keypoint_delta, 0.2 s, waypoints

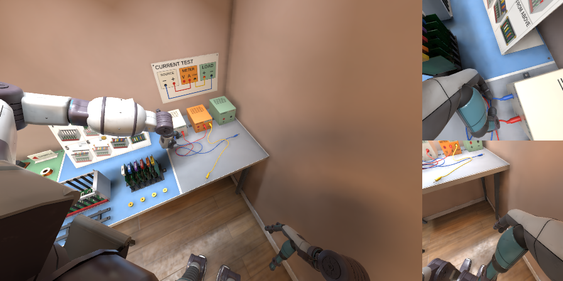R 255 744 51, -54 82 -19, 25 37 90, 119, tips 21 -14 152, 30 130 154, 6 130 154. L -211 659 569, 41 72 57, 65 -66 36, 10, tips 24 -37 133, 26 -80 135, 9 -54 92. Base. Head 19 49. Camera 723, 0 76 65, 100 0 0

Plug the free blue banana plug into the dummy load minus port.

R501500500t500500500i500500500m500500500 L543481497503513481506505487t499500500i500500500m500500500 B500500500
